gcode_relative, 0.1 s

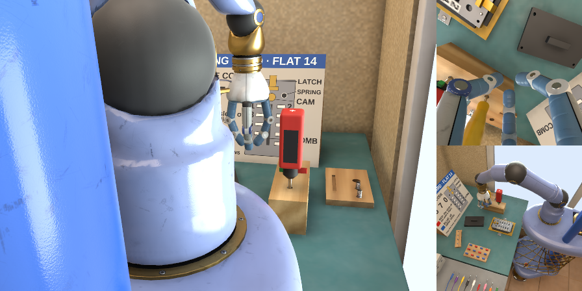R 533 -4 892, -2 -2 -100, 100 9 -2, 20, tips 0 -18 147, 16 9 146, -15 9 147. Base. Camera -268 -141 1197, 90 23 -36, 23 -97 -4

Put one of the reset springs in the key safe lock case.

G91 G1 X18.5 Y-10.5 Z9.4 A0.1 B0.0 C0.9 S20.1
